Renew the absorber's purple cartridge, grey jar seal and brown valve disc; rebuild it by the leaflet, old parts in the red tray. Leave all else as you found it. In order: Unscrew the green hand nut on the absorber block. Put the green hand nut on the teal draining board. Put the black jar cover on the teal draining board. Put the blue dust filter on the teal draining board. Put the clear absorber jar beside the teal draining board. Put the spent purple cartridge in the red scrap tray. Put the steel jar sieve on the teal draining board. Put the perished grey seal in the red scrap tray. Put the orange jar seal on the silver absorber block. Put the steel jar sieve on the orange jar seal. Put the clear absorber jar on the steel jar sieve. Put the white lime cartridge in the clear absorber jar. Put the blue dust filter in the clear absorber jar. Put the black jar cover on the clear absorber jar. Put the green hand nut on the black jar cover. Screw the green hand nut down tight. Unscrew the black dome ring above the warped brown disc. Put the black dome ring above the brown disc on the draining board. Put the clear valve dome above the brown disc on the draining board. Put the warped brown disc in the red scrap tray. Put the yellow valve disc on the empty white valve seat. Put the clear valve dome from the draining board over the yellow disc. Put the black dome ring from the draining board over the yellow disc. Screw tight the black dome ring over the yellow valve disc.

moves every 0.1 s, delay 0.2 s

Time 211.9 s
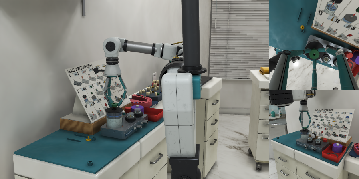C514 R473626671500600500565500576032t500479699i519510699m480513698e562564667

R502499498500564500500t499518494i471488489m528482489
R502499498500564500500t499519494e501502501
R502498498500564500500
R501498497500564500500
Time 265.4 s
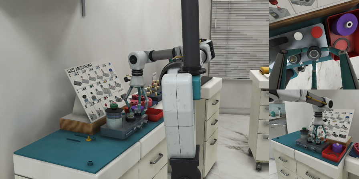C514 R503648706500600500591500542050t500469699i527516699m473516699e580559661

R501497499500437500500
R501497499500437500500e497505502
R501498499500436500500
R501498498500436500500
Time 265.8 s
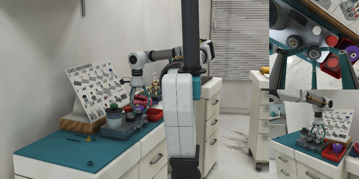C514 R503648706500600500534500594050t500469699i527516699m473516699e580559661

R501499498500437500500
R500498498500441500500e498503501
R500498499500459500500
R500498499500479500500
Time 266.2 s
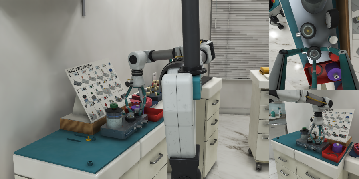C514 R503647706500600500457500590050t500469699i527516699m473516699e580560661

hold
hold
hold
R501488498
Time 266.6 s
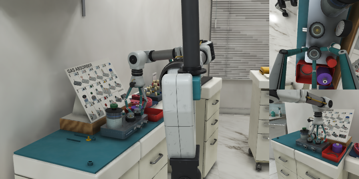C514 R503647706500600500434500575050t500469699i527516699m473516699e580560661

R501477498
R501468499
R501468496500501500500
R503476485500506500500
R505485470500512500500e513498494
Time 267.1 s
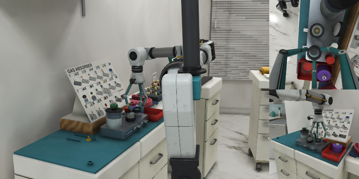C514 R503641706500600501434500575050t500469699i527516699m473516699e581559661

R507494454500516500500e520497490
R507499444499517500500
R506502438499517500500
R506503436499517500500
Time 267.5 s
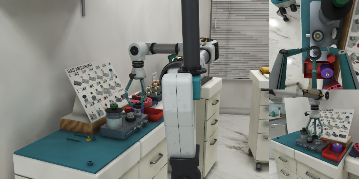C514 R505635698500600501444499583050t500469699i527516699m473516699e586558659

R504504435499517500500e515495490
R501505435499517500500e511498493
R495508436499517500500e504500498
R489511438499517500500e494502504
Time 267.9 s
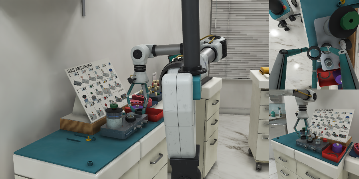C514 R507637675500600501463499593050t500469699i527516699m473516699e593555654

R482516442499517500500e481506512
R475521447499517500500
R469527456499518500500
R466530465499518500500
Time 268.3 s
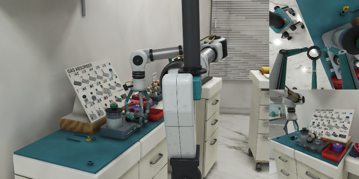C514 R504641653500600501483499599050t500469699i527516699m473516699e592556655

R467530478500518500500
R470528489500517500500
R477523499500517501500
R484519503500516501500
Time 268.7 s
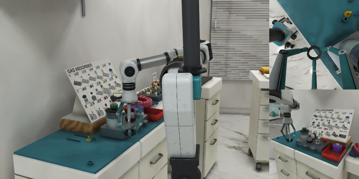C514 R493651640501600500505500600050t500469699i527516699m473516699e576561663

R493514504500511501500
R497511501
R500507500t500516496i480487493m519487494
R500505499
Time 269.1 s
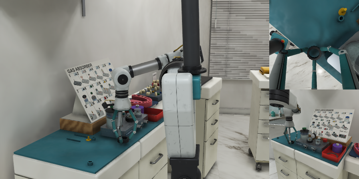C514 R486659640501600499524500597050t500469699i527516699m473516699e567565666

R501502499
hold
hold
hold
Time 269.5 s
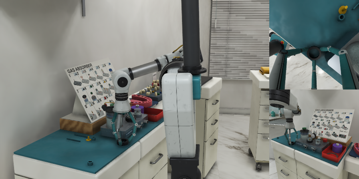C514 R485662641500600499525501597050t500469699i527516699m473516699e567565666

hold
Rt500508499i490493498m510494498
Rt500501500i500500501m500500501
Rt500499500i501500500m499500500
Rt500499500i501501500m499500500
Rt500498499i501501499m499500499
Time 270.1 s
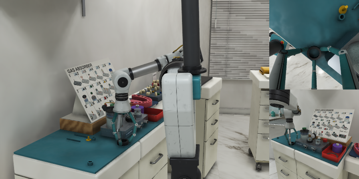C514 R485662641500600499525500597052t500468699i528517700m472517700e567565666

Rt500498500i502501500m498501500
Rt500497500
Ri502501500m498501500
hold
